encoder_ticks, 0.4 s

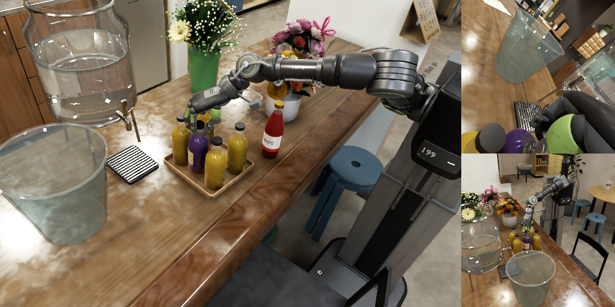R joints 125 -5 -68 92 -92 42 127, 485 -511 173, 7 -7 -100, 75 -65 10, 22, tips 16 32 112, 25 69 114, 4 70 115, -12 48 55, -26 46 50. Torso joints 827. Camera 986 -6 744, -58 -46 -68, -67 74 7
3474,1987,1270,3096,1003,2524,3491,22,16,32,112,25,69,114,4,70,115,-12,48,55,-26,46,50,827

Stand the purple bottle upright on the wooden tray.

3467,1992,1284,3105,1024,2509,3468,7,21,62,97,24,59,112,5,51,107,-12,48,55,-25,46,50,827
